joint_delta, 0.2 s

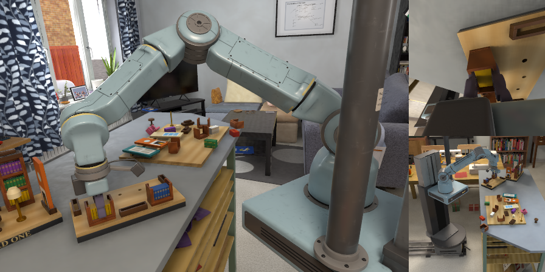R joints -38 55 47 90 -64 66 -5, 297 516 51, 0 -1 -100, 100 -5 0, 22. Torso joints 562. Camera -281 599 393, 80 -50 -32, -54 -84 -4

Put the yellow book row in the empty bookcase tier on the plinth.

R500501500500500499500515
